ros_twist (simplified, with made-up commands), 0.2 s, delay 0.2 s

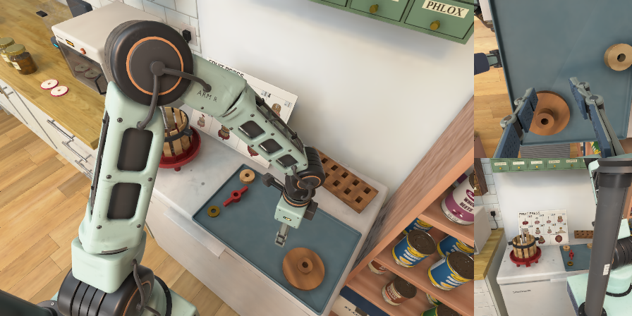R 388 -183 99, 0 1 -100, 100 6 0, 56. Base. Camera 27 -236 815, 55 32 -77, 51 -86 1

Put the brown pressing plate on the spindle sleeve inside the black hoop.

twist: {linear: {x: -0.056, y: -0.134, z: -0.032}, angular: {x: 0.00, y: 0.00, z: 0.00}}
gripper: {position: 0.056}
cmd_vel: {linear: {x: 0.000, y: 0.000}, angular: {z: 0.00}}
